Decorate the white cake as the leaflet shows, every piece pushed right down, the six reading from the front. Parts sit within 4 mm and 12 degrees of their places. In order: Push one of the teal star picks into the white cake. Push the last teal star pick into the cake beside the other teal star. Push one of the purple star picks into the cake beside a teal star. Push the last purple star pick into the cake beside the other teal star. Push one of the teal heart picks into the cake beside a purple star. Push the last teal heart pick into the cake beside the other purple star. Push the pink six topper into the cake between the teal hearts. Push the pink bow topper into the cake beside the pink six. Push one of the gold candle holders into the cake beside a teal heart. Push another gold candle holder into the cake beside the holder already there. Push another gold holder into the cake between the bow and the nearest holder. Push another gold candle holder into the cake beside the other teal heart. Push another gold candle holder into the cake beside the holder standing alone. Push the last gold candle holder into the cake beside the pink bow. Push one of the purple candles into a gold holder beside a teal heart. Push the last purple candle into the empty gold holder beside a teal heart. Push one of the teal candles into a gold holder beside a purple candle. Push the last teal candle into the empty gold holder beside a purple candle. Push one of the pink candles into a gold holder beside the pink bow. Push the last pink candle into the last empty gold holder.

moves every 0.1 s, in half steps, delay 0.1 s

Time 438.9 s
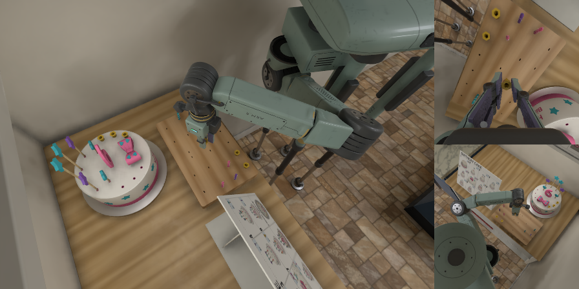C562 R492649333501600501452502413018e575607314

R405480444
R407480444
R409482443
R406482442
R404482442
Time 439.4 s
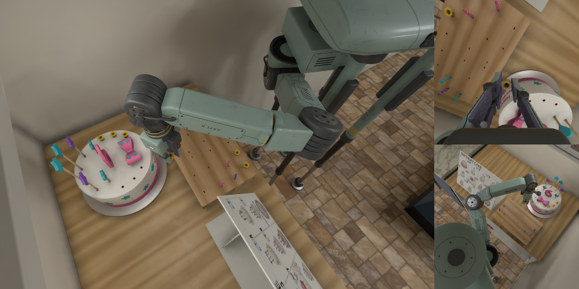C562 R465643317501600501452501412018e552605314

R409486445
R414492446
R424496454
R438498460
R455502470496500501500
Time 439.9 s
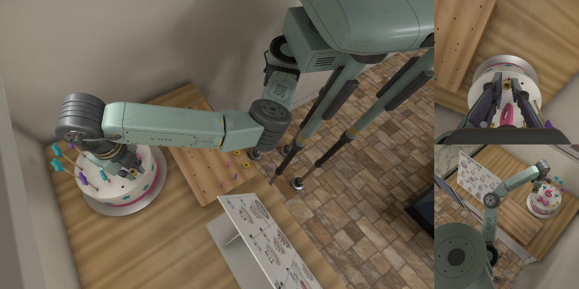C562 R442640303501600502452502412018e526606320

R468506479
R480508487
R490508492
R495508495
R495506497
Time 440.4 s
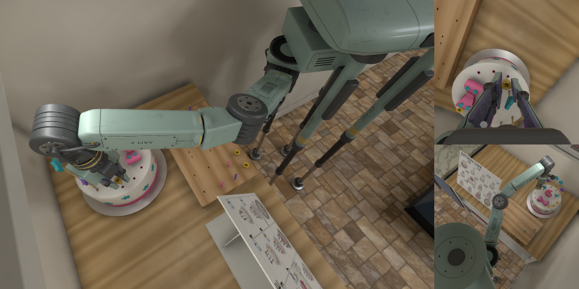C562 R434641299500600500452500412018e516607324

hold
hold
hold
R499504498
R498508499
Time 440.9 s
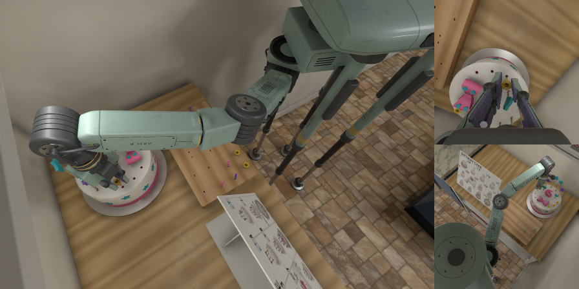C562 R434641298500600500452500412018e516608324

R496510501
R498510501
R500510500
R500510500
R501510502
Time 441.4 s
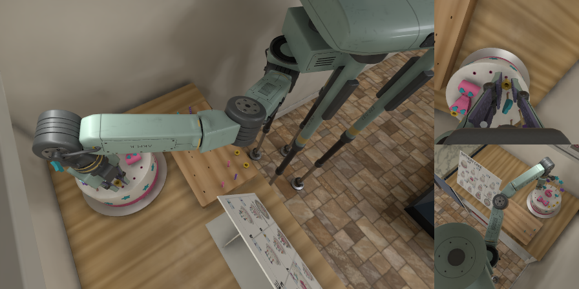C562 R433644298500600500452500412018e516609324

R500510500
R500510500
R500510500
R500510500
R500510500
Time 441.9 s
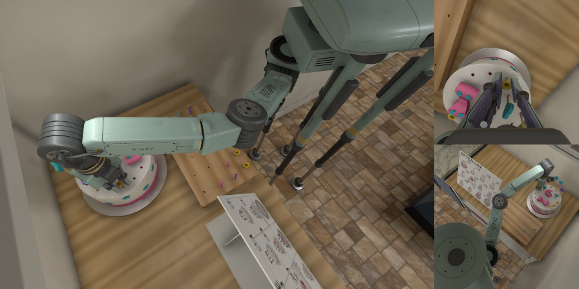C562 R433647298500600500452500412018e516610323

R500512500
R500512500
R500510500
R500510500
R500508500
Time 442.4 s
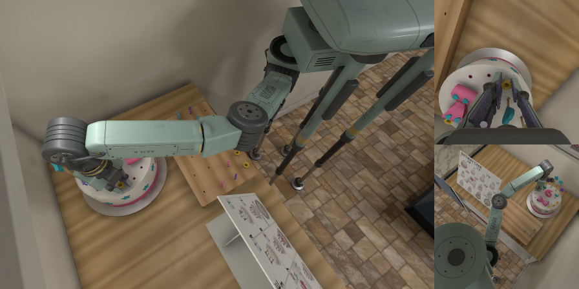C562 R433650298500600500452500412018e517611322

hold
hold
hold
R500500500500500500510
R500500500500500500509
hold
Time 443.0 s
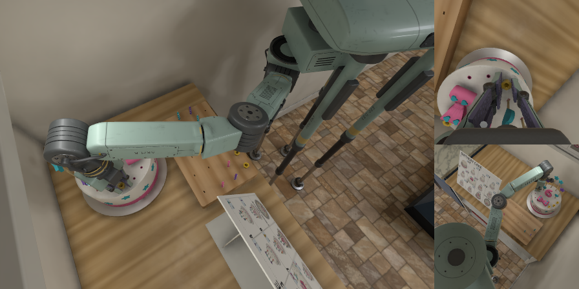C562 R433650298500600500452500412019e517612322

hold
hold
hold
R500492500
R502476499
R512466505
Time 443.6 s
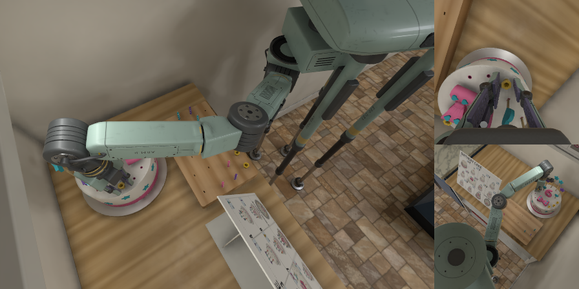C562 R433649298500600500452500412027e517612322

R528466511
R548478518500502500500
R572494529500508500500
R586506538502516499500
R588512537502526499500
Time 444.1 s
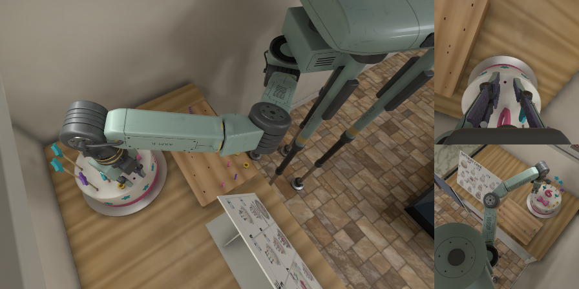C562 R445644303500600499449499414027e529608318

R583514534501536498500
R574512530501538498500
R565510528504538499503
R563510527504538499500
R560512524501538498500
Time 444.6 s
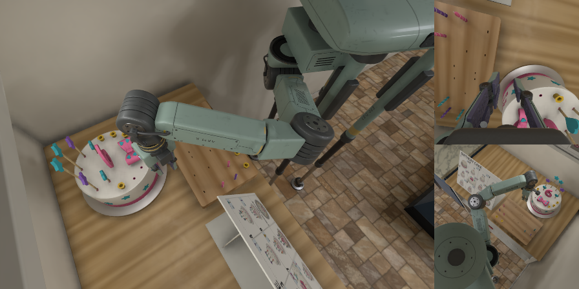C562 R464646311499600499427499432028e551609312

R558510524501538498500
R556510523501538498500
R557510522502538499500e553512499
R556510523502538499500e555500504
R556508523501538498503e553498507
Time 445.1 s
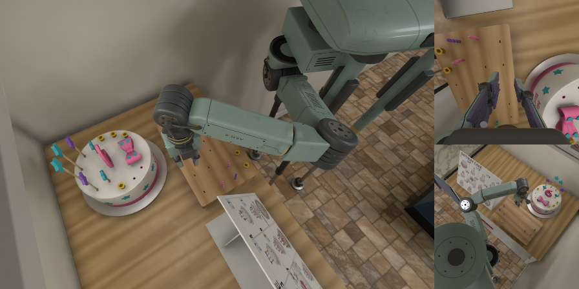C562 R481649318499600500407499463030e566613311

R556508525501538498500e554500509
R558510524502538499500e556504510
R560510524502538499500e559504514
R565510527502538499500e562508515
R570512529499536498500e571496525
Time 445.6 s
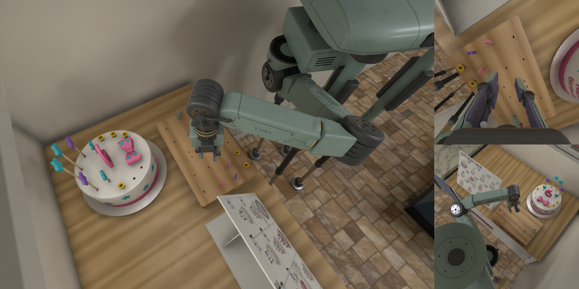C562 R496652324499600500400499498033e582613313

R576516532499536498500e578500529
R575522532501530498500e574508530
R567530526502520499500e571504535
R551534520502508499500e558504531
R535532516e539508521
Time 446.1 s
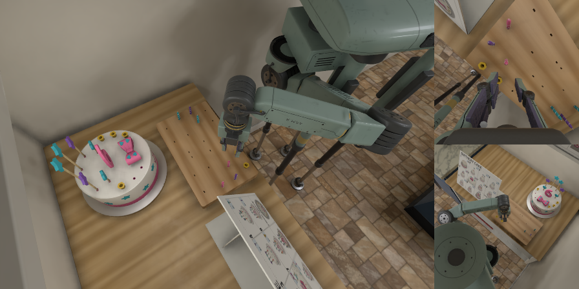C562 R514658332499600499403500523033e601614321

R521526509e520518507
R511518503e510524497
R507512502e498526492
R502508501e498516494
R502506501e498506499
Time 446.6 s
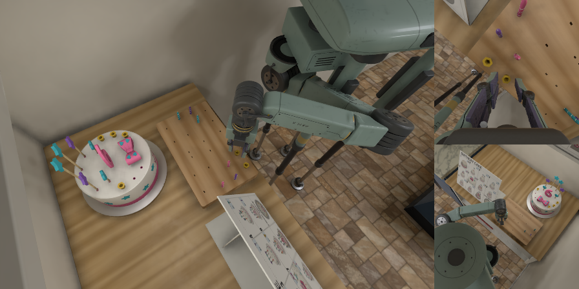C562 R519663334500600500403500523033e607619323

hold
hold
R500500500500502500500
hold
hold
R500512500
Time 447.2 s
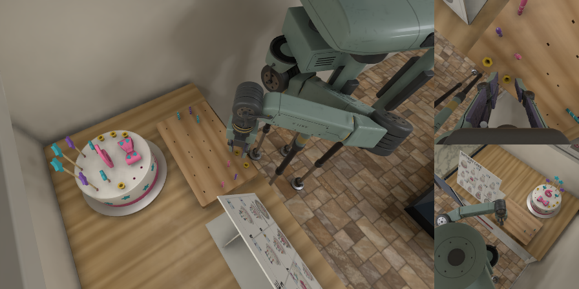C562 R519664334500600500403500524033e607620323

R498524501
R498526501
R500520500
R500512500
hold
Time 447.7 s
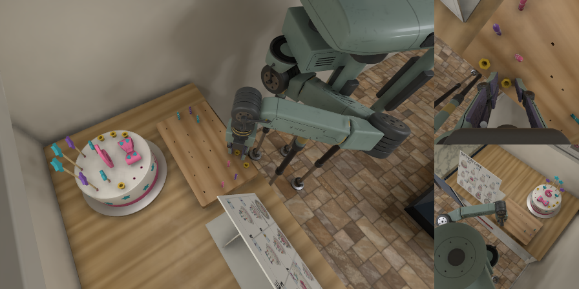C562 R519668334500600500403500524033e607623322

R500502500
R500502500500500500477
hold
hold
hold
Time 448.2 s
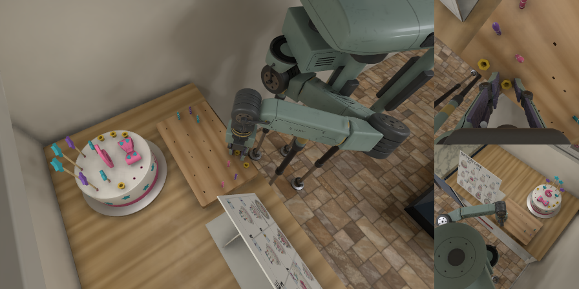C562 R519669334500600500403500524025e607623322

hold
hold
hold
hold
R500486500
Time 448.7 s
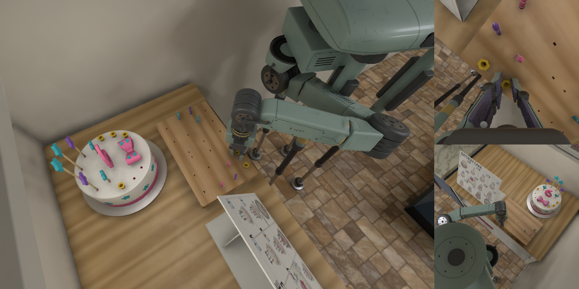C562 R519669334500600500403500524018e607623322

R500470500
R500454500
R498448499
R491444496e484464502
R477446491
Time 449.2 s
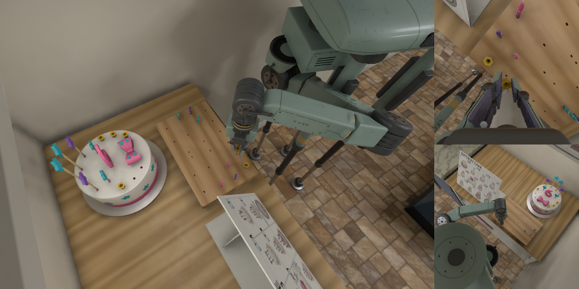C562 R519659333500600500403500524018e606619323

R452458482
R424470470
R404478463
R399482462e407470475
R395482461
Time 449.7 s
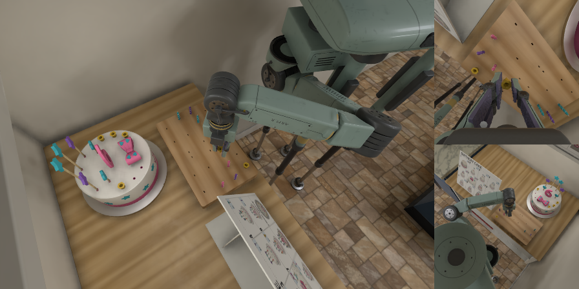C562 R501650327501600501403500524018e591610317

R395482461
R395480461498498501500
R394480459
R394482459
R394482459
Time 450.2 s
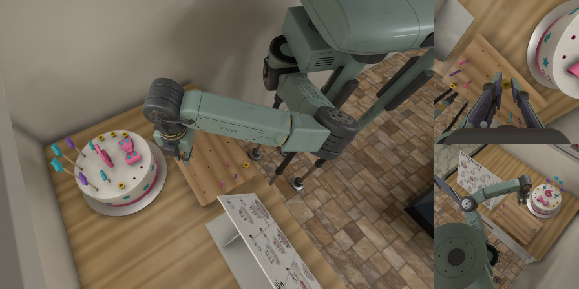C562 R473644317501600501403501523018e563605314

R399482460
R401484462
R413488467497500503500
R425494472
R447500479
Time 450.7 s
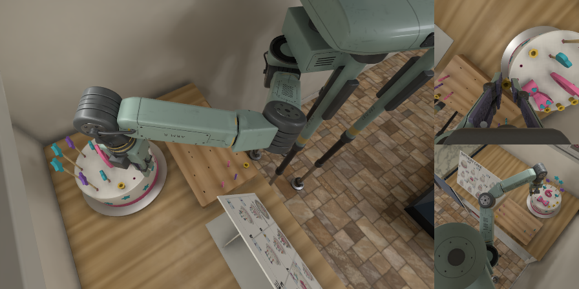C562 R448640308501600501403501523018e536605317

R462504483
R477508490
R486508493
R493506496
R495504497
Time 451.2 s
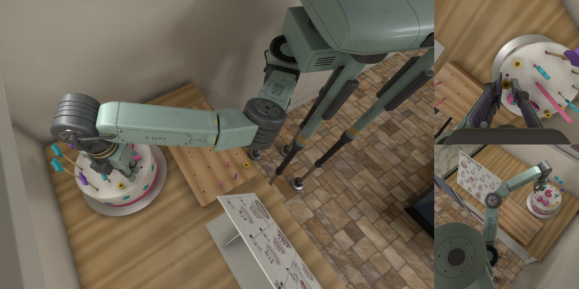C562 R441641304500600500403500523018e526606320

R498504499
hold
R500502500
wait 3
R500502500
R501506502
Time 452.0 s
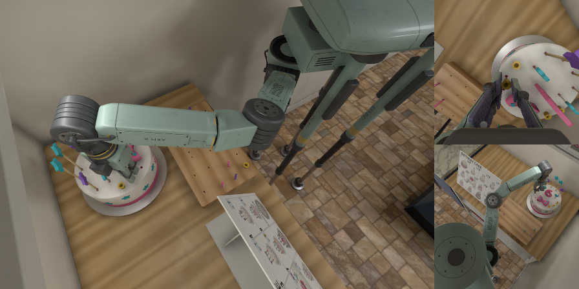C562 R440642304500600500403500523018e525606320

R501510504
R501512504
R500510500
R500510500
R500512500
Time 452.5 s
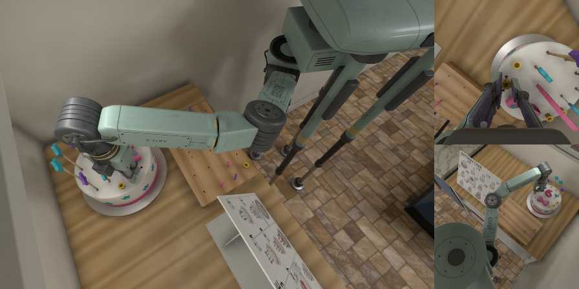C562 R440644305500600500403500523018e526607319

R500512500
R500512500
R500512500
R500510500
R500510500
